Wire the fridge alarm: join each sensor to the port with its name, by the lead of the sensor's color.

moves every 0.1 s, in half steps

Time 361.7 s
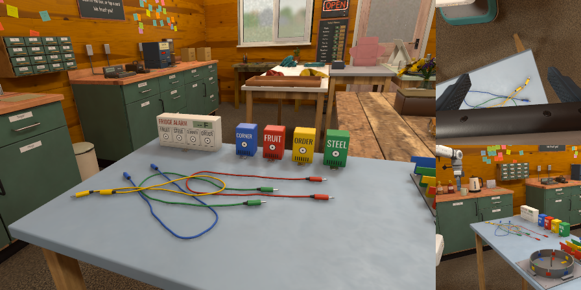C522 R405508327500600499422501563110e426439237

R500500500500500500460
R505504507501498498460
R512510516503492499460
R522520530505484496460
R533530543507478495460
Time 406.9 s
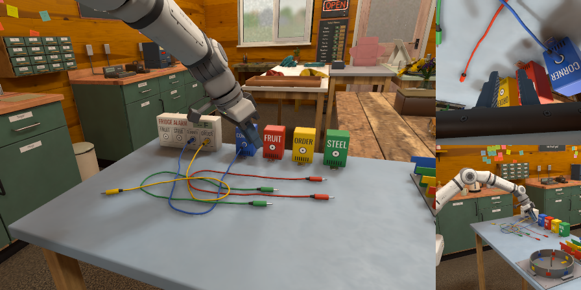C522 R523565397546587517465500594026e460480306

R580500455499540497500
R578504454500540500500
R581508453500540500500
R578510454500540500500
R571514459500536500500
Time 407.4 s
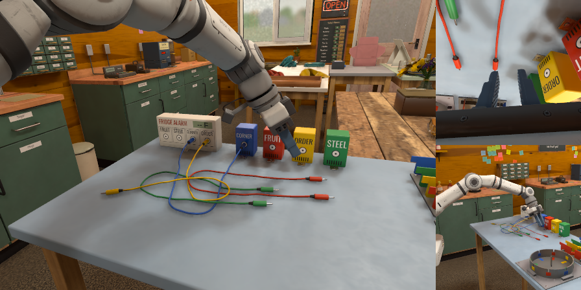C522 R543566385549587500500500600026e469487307

R562514463500532500500
R548514472501524498500
R534510480501518498500
R517504491
hold
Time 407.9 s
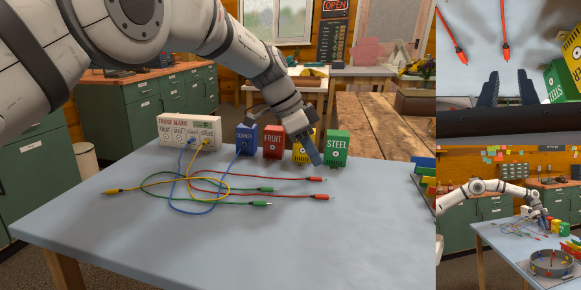C522 R553569380549587492517499599026e475495308

hold
R498512499
R498524499498502499500
R496532500
R497532501500504500500
R497530501
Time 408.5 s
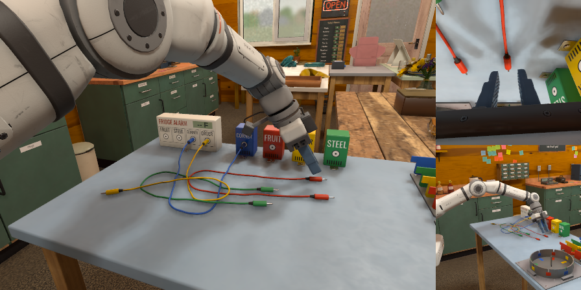C522 R552575380549586491518500598026e476497309

R500526500
R498524499
R500520500
R500512500
hold
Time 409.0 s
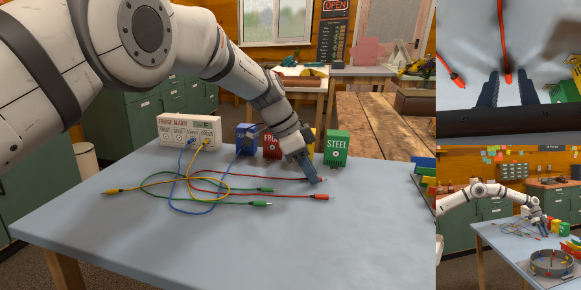C522 R552581380549587491519500598026e476500310

hold
R500498500500500500474
R500500500
hold
hold
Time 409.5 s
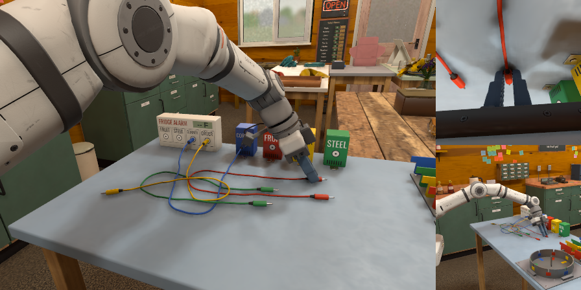C522 R552580380549587491519500598010e476500310

hold
hold
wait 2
R500484500
R498466499
R496450500500494500500
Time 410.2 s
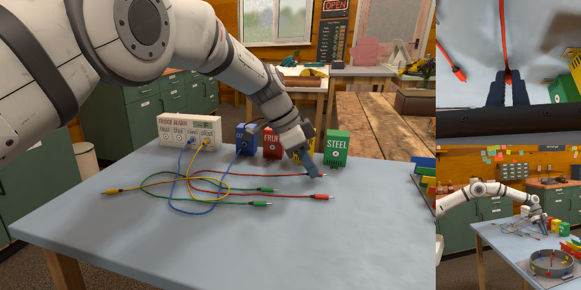C522 R552576380549587491519500598009e476498310

R492444502500488500500
R485452506500480500500
R480466507500474500500
R476480507500468500500
R475490509500464500500
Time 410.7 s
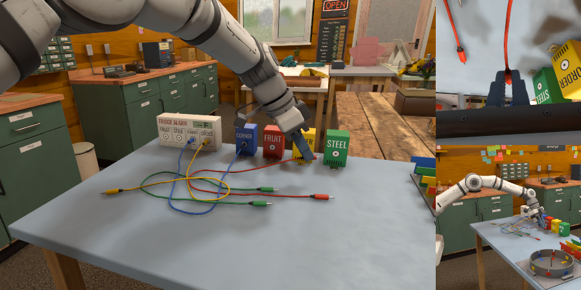C522 R548567381550586502497500600009e472487305

R472496510500460500500
R472498510500460500500
R472498510500462500500
R472500510501462498500
R470502509501462498500
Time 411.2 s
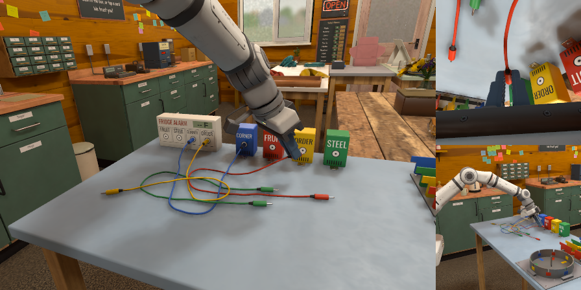C522 R541567384548586517466500594009e469478300

R470500509500460500500
R470498509500460500500
R470500509500462500500
R470500509500462500500
R470500509500462500500
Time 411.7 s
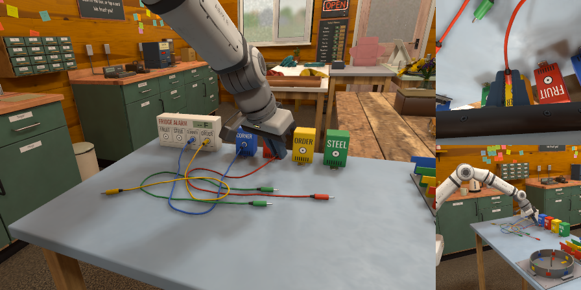C522 R533567386538586534433500574009e467473296

R471502511500460500500
R473502515500460500500
R479508525500462500500
R487514536500464500500
R499520547500468500500
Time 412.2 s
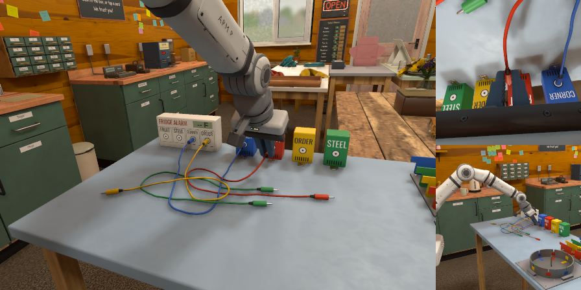C522 R527569393525586545413500548009e468473296

R510522556500474500500
R513520551501482498500
R511516538501488498500
R507506520
hold
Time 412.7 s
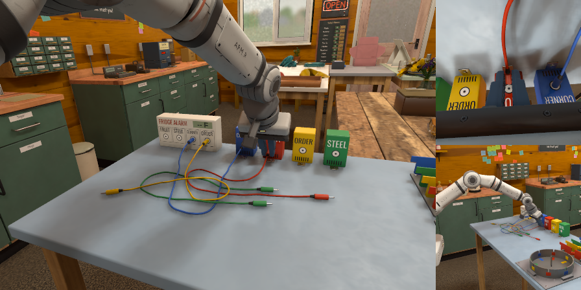C522 R530573402519586548407500538009e472484303

hold
hold
hold
R503500506499500502500
R508500511497500501500
R508500514497500501500
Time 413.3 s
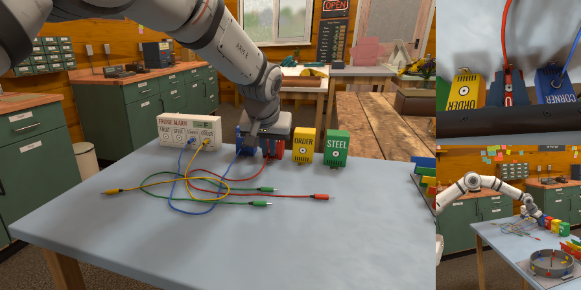C522 R531573403519586547407500538009e473486303

R506498515
R504498514
R506500515
R507500516503500499500
R506500517
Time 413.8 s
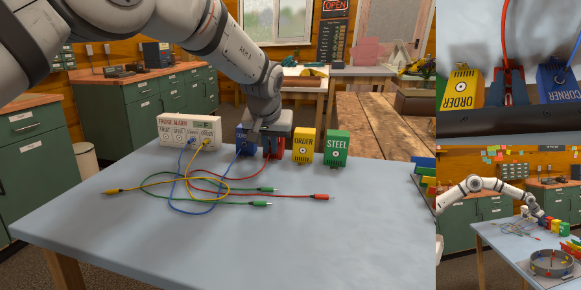C522 R532573407519586547407500538009e474489306

R507500520504500497500
R510500524
R509498525505500498500
R512498532508500498500
hold
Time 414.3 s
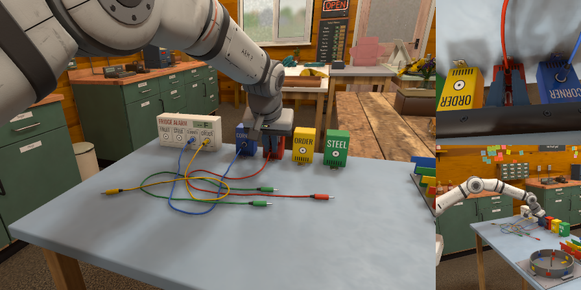C522 R533573408518587546407500537009e475493307

hold
R505500516506500497500
R499500502503500499500
R497500496500500500500
hold
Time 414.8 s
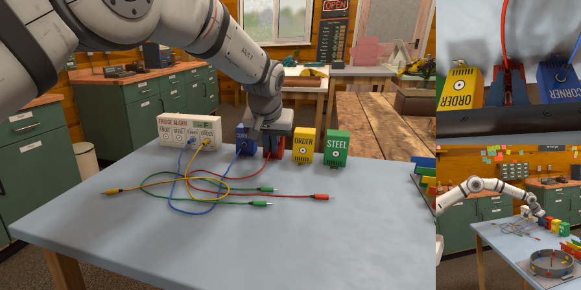C522 R533573408518587546407500537009e474491306

hold
R499500497499500502517
hold
hold
R498498499
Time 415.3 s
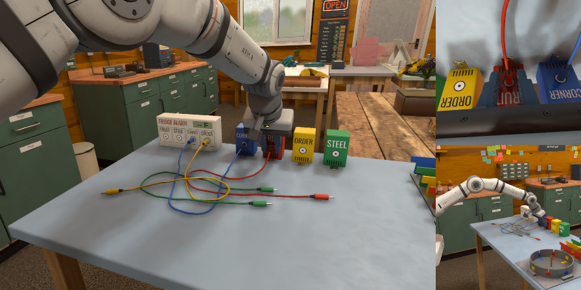C522 R533573408518587546407499537026e475491306

hold
hold
R499498497
R497488489
R491476479
R486462467501506498500
